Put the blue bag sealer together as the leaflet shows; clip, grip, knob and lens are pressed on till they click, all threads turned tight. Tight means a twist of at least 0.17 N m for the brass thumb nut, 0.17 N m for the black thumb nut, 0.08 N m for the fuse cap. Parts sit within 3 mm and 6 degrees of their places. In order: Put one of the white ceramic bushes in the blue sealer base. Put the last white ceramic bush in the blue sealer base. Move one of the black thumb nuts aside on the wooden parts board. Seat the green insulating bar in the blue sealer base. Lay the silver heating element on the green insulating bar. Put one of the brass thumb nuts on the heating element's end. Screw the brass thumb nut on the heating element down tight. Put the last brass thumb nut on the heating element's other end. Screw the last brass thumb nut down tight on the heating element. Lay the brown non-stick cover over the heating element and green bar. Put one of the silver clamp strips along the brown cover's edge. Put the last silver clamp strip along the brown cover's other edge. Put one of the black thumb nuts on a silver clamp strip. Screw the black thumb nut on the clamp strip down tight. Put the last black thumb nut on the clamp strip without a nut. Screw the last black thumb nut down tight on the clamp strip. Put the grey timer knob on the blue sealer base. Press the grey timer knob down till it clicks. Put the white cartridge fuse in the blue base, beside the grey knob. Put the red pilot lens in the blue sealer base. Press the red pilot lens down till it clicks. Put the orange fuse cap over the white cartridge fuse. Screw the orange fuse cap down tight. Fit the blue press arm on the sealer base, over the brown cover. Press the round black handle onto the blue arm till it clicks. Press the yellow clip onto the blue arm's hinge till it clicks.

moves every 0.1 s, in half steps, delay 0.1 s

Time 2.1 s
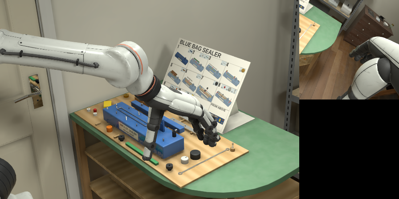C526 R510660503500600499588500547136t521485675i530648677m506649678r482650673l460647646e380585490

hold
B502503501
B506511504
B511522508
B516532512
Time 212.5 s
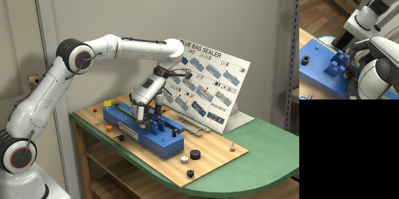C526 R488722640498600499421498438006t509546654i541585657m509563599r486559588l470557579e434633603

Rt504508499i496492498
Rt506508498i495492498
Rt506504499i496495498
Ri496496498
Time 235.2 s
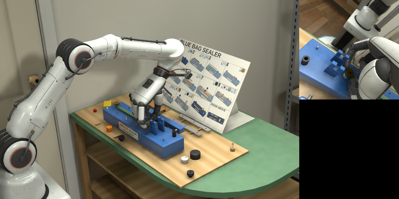C526 R488722640498600499421498438000t510551654i539582656m509563597r486558587l470557579e434633603

Rt506504499i497495498
Rt506503499i496496498m500500501
Rt507502498i494497498
Rt509502498i494497498r500500501l501500501
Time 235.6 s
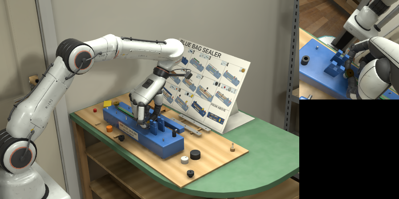C526 R488722640498600499421498438001t512550655i537582657m509563598r486558588l469557579e434633603

Rt510503498i493497498
Rt510504497i494496497m500500501
Rt509505497i494495497
Rt508506497
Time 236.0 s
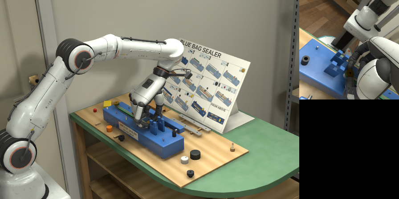C526 R488722640498600499421498438007t521546655i528586657m509563599r486558589l470557580e434633603

Rt504499500i498501500
Rt503497500i500503500
Rt502495500i500505500
Rt498497500i502503500
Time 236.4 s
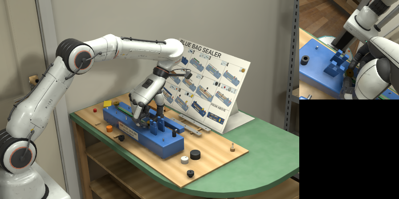C526 R488722640498600498421498438011t526543655i525589657m509563599r486558589l470557580e434633603

Rt491499500i508501500
Rt485503500i513497500
Rt485506500i513494500
Rt491507499i507494499
